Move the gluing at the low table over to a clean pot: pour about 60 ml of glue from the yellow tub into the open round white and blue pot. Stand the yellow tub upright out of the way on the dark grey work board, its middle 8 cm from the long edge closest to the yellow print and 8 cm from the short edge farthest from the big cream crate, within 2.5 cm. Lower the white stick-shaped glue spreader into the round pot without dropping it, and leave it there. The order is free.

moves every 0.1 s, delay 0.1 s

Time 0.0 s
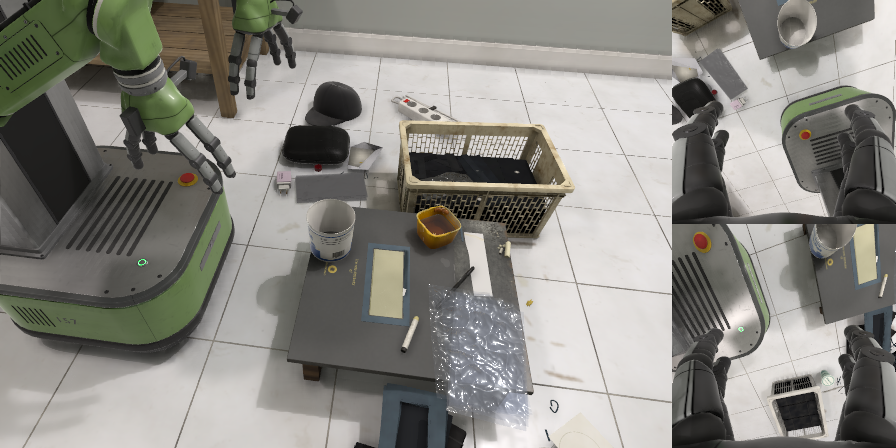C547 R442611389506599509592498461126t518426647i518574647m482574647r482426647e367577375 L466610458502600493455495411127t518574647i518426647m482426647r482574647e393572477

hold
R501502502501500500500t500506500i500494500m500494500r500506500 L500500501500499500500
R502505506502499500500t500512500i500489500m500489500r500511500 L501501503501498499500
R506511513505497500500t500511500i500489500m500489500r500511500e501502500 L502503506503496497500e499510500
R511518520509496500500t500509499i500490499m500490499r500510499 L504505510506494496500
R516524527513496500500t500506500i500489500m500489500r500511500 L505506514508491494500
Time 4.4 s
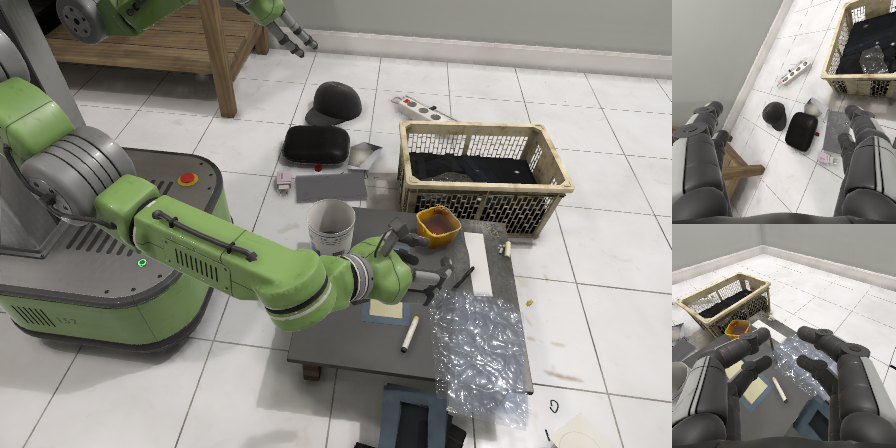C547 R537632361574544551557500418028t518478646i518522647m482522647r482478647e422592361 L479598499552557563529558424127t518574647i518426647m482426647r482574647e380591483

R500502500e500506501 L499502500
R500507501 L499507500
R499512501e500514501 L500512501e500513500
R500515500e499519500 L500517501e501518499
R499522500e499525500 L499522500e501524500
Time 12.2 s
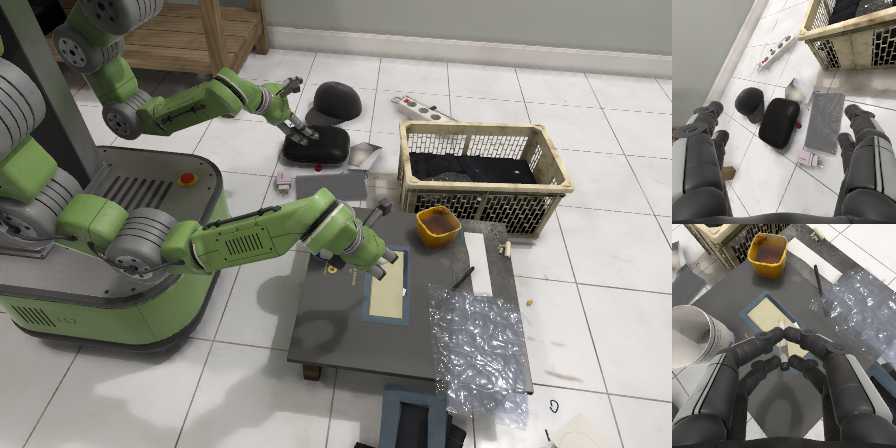C547 R521663391540583539565504424000t518494646i518507646m482512647r482489647e425639374 L479656499552557563529558424127t518574647i518426647m482426647r482574647e380649483

R479484542489505515500
R478487544489505516500
R478492545488505516500
R477496545488505515500
R478499541489505514500
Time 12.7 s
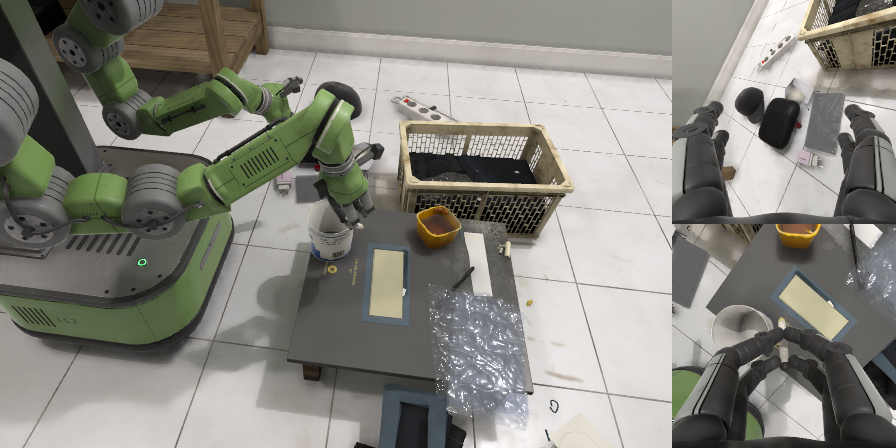C547 R509656413518597515556503417000t518494646i518507646m482512647r482489647e429626387 L479656499552557563529558424127t518574647i518426647m482426647r482574647e380649483

R481499535491505512500
R487500525494503508500
R491500515497502505500
R495500507e501490504 Le500501500
R499499502500500501500e500494501
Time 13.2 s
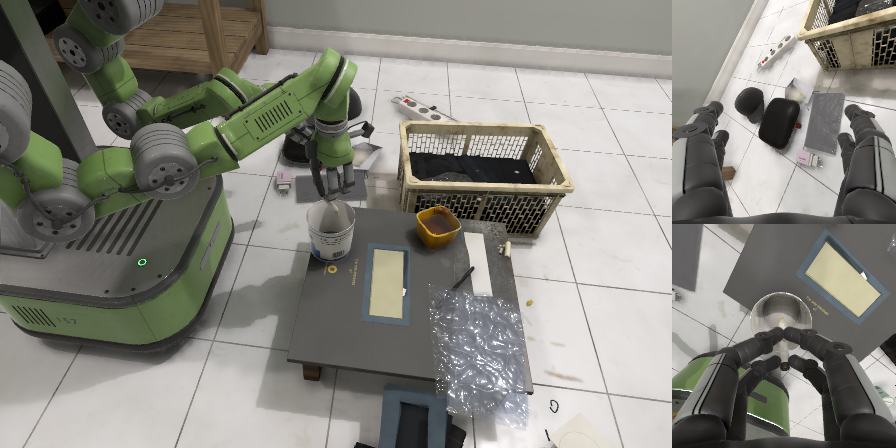C547 R499657428500600499549499413000t518494646i518507646m482512647r482489647e431614398 L479656499552557563529558424127t518574647i518426647m482426647r482574647e380650483

R500500500
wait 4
R500500499
hold
hold
hold
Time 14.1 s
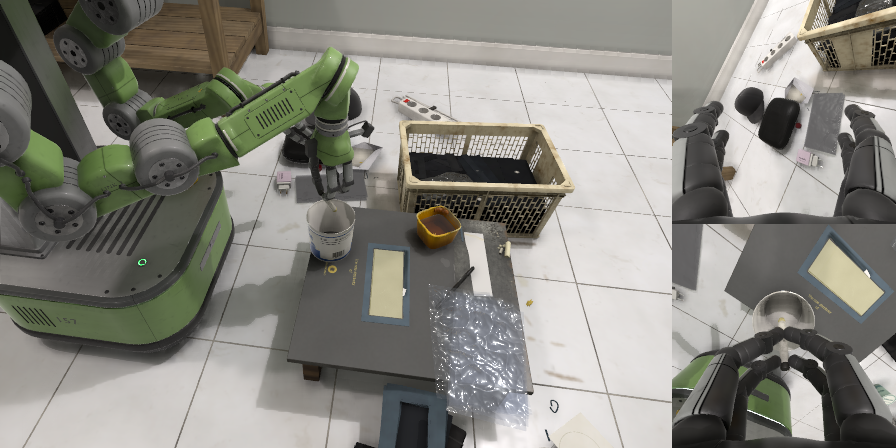C547 R499657428500600499549500413000t518494646i518507646m482512647r482489647e432614398 L479656499552557563529558424127t518574647i518426647m482426647r482574647e380650483

R499504500499500501500
R499510500498500502500
R499520499497500503500e503501503 Le500501500
R499527499496500504500
R498532499495500505500
R498532499495500505500
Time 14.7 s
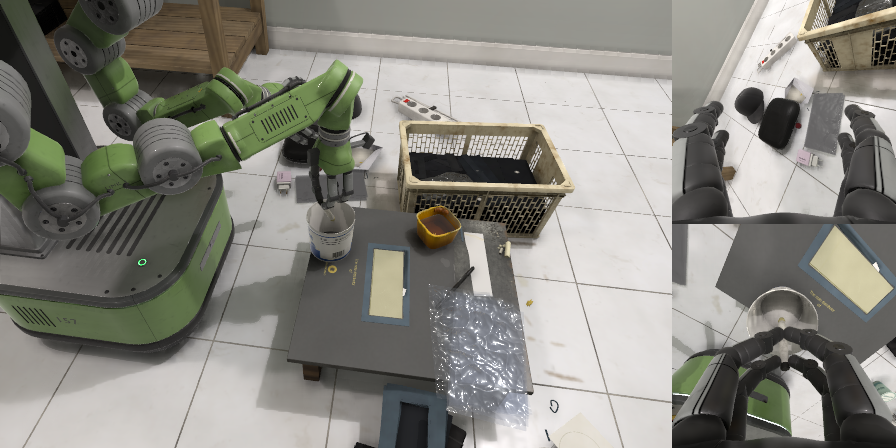C547 R499665428495600495549498413000t518494646i518507646m482512647r482489647e433614399 L479656499552557563529558424127t518574647i518426647m482426647r482574647e380650483

R498529499496500504500
R498525498497500503500
R498520498
R498516498499500500500
R499510499
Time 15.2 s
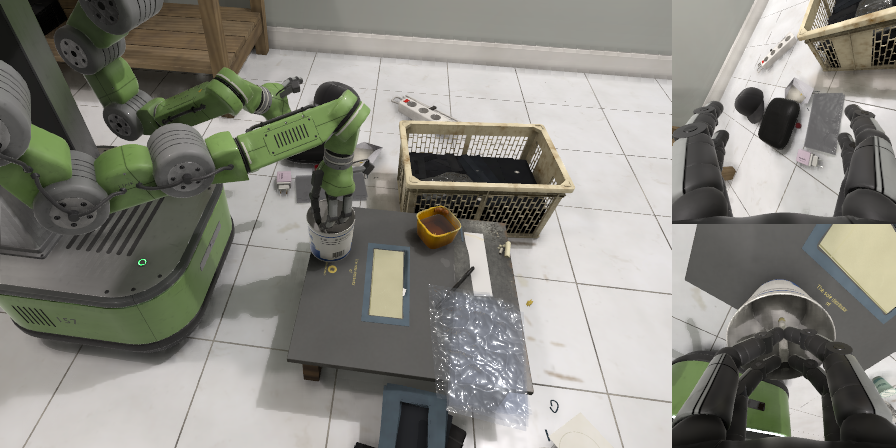C547 R498680427487598488549495413000t518494646i518507646m482512647r482489647e436619401 L479656499552557563529558424127t518574647i518426647m482426647r482574647e380650483

R499505500
Rt500499499i500500499m500496498r500503498
R500500499t500494500i500505500m500500499r500499499
Rt500492501i500508501m500503500r500496500
Rt500493501i500508501m500504500
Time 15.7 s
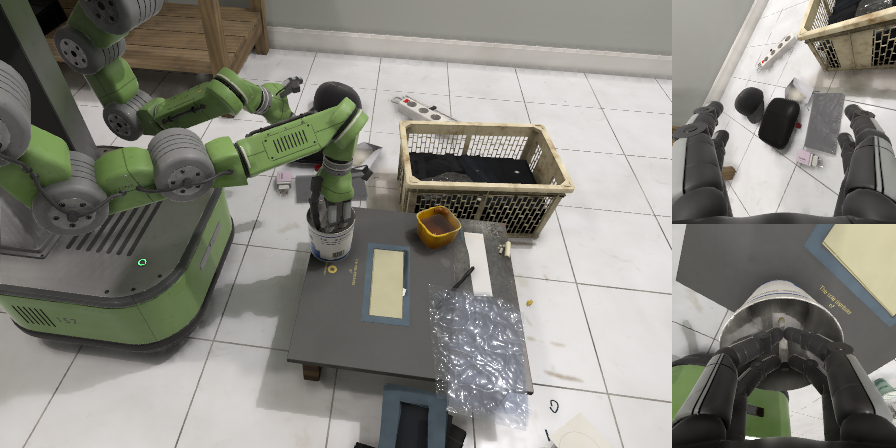C547 R498683427488598487549495413000t518492645i518508645m482512647r482488646e436620401 L479656499552557563529558424127t518574647i518426647m482426647r482574647e380650483

R499499500r500497501
hold
Rr500499500
hold
hold
R501495500
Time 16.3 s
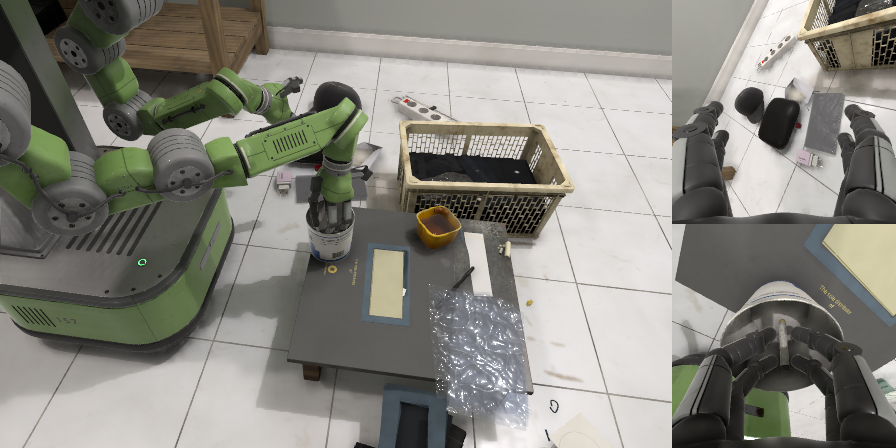C547 R497683427488598487549495413015t518485646i518516647m482516646r482485647e436620401 L479656499552557563529558424127t518574647i518426647m482426647r482574647e380650483

R501490501
R502482502
R503477503t500497500i500503500m500503500r500497500
R507475503502500498500t500491500i500509500m500508500r500492500e504489501
R512477503503500495500t500486500i500514500m500513500r500486500e503495500
